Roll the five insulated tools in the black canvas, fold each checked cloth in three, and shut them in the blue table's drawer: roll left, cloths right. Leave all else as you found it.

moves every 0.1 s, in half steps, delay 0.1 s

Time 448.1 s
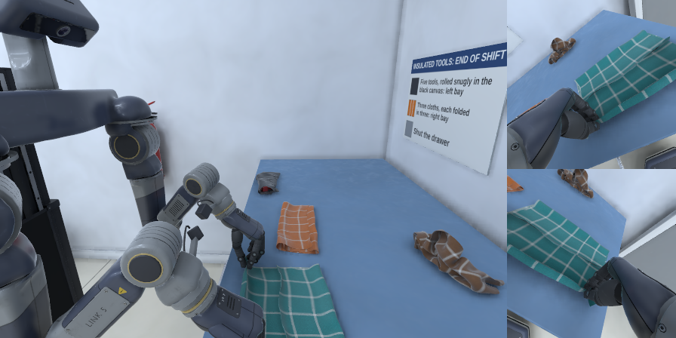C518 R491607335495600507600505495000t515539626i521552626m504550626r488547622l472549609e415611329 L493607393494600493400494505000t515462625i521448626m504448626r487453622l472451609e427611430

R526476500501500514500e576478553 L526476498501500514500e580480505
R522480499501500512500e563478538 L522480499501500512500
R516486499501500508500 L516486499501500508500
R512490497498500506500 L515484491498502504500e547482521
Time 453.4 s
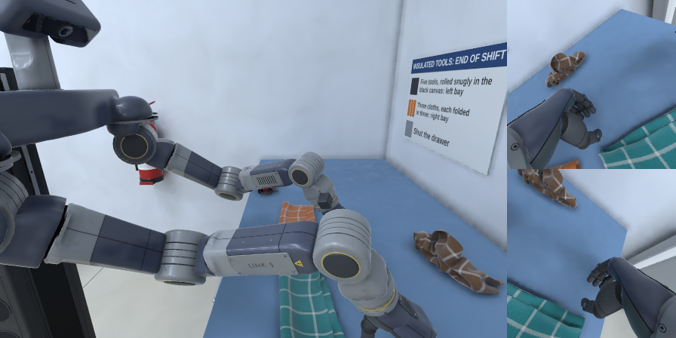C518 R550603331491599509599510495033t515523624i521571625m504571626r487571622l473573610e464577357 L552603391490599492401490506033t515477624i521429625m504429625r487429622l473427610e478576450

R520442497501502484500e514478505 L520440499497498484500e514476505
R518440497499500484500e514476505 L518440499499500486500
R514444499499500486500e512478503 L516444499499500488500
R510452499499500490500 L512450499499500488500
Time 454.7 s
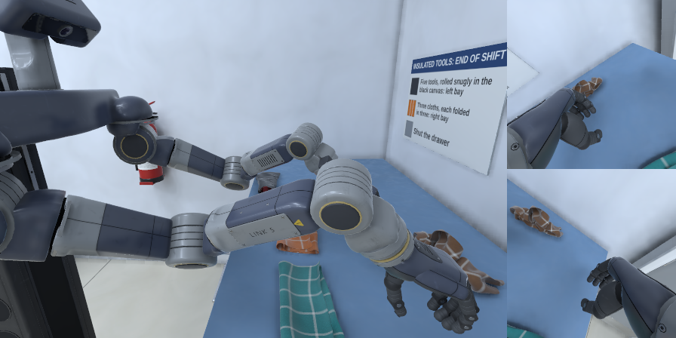C518 R558582330509599510599492495034t515522624i521571625m504571626r487572622l473574610e468570359 L560582390508599489401509505034t515478624i521429625m504429625r487429622l473427610e482568451

B511532496
B515542495
B519550494
B521555493
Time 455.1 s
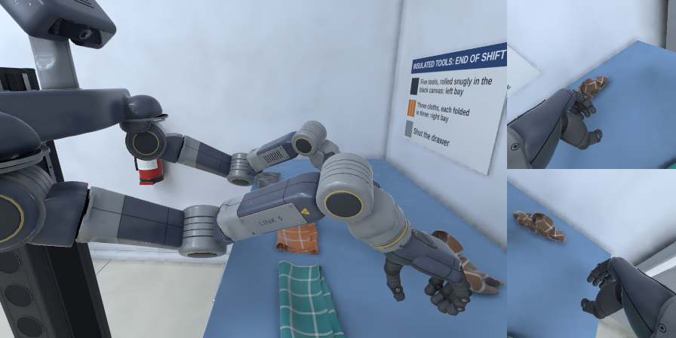C518 R562582340509599510599492494034t515522624i521571625m504571626r487572622l473574610e474570370 L565582400508599489401509506034t515478624i521429625m504429625r487429622l473427610e489568463

B521556492
B519554493
B517549494
B515540495
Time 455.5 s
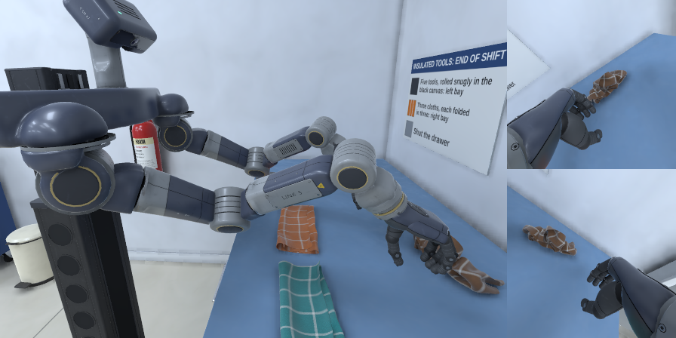C518 R573582361509599509599492491034t515522624i521571625m504571626r487572622l473574610e484570392 L577582421507599489401508509034t515478624i521429625m504429625r487429622l473427610e501568484

B511529496
B506516498
hold
hold
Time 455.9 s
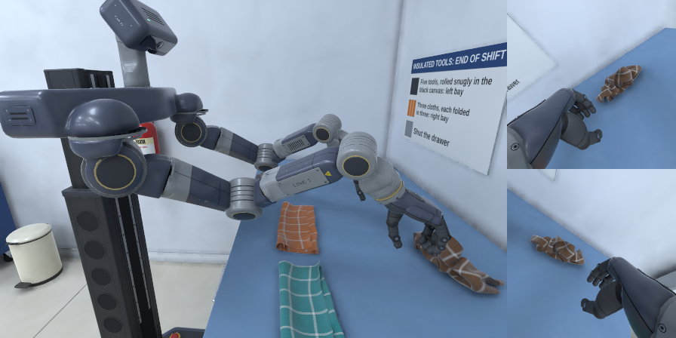C518 R578582373509599509599492490034t515522624i521571625m504571626r487572622l473574610e490570404 L583583432507599488401508510034t515478624i521429625m504429625r487429622l473427610e508568496

hold
hold
hold
hold
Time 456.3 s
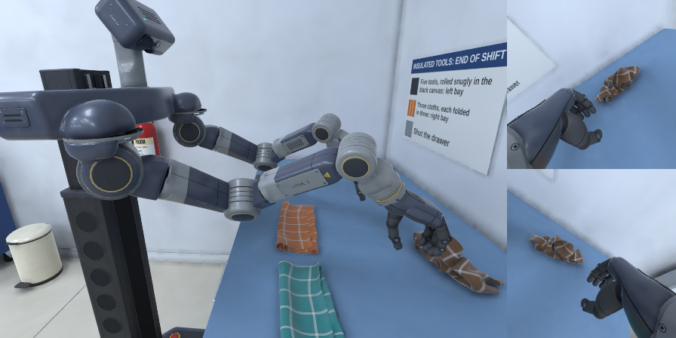C518 R578582371509599509599491490034t515522624i521571625m504571626r487572622l473574610e490570404 L582582431508599489401509510034t515478624i521429625m504429625r487429622l473427610e508568496

hold
hold
R498498498i500501500 L502500498t500501500i500499500m500499500r500499500l500499500
R502500502500500498500t500498500i500502500m500501500r500501500l500502500 L510504499500500498500t500503500i500497500m500497500r500497500l500497500
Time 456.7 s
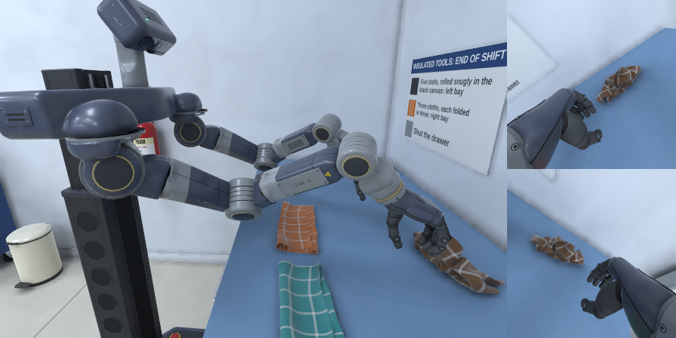C518 R578582372509599509599492490034t515522624i521571625m504571626r487572622l473574610e490570404 L583582432507599489401509510034t515478624i521429625m504429625r487429622l473427610e508568496

R506500501500500496500 L516506500502500496500
R506498503497500494500t500497500i500502500m500503500r500503500l500503500 L522508500501500494500t500503500i500496500m500496500r500497500l500496500
R508498503497500492500 L530510497501500492500t500503500m500497500r500497500l500497500
R510498503499502492500t501497500i500503500m500503499r500503500l500503500 L534514498501500492500t500503500i500497500m500497500r500497500l500497500
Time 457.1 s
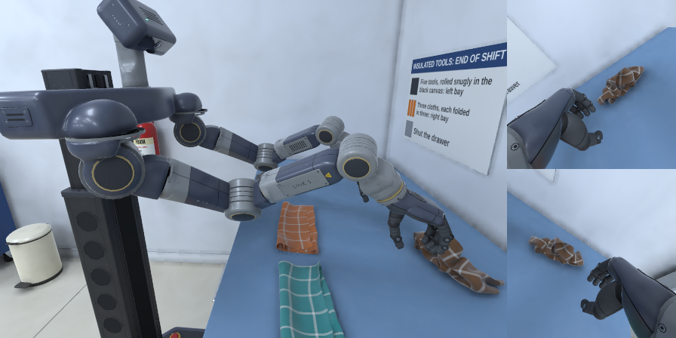C518 R580582372512599508599489490038t514521624i521573625m504573626r487574622l473576610e490570404 L587584432510599489401511510040t515480624i521426625m504426625r487425622l473423610e509568495

R510498503499502492500 L536514498501500490500t500504500i500496500m500497500r500496500l500496500
R511498505497500490500t500497500i500503500m500503500r500503500l500503500 L536514498501500490500m500497500
R511498505497500490500 L534514498501500490500t500505500i500496500m500496500r500496500l500496500
R510498503497502492500t500497500i500502500m500503500r500503500l500502500 L534512498501500492500
